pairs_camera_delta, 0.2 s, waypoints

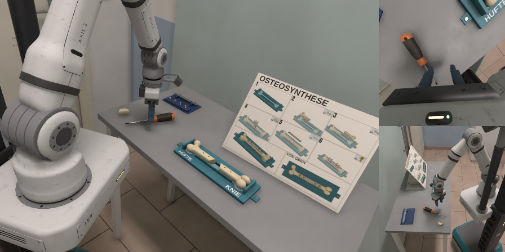R -140 -43 966, -12 83 55, 6 56 -83, 42. Base. Camera 596, 12 -82 -56

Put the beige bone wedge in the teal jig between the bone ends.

position x=-85 y=-48 z=+53 rotation rx=+1.8 ry=-12.5 rz=-7.6 | base forward=-1 left=+0 turn_left=+0.0
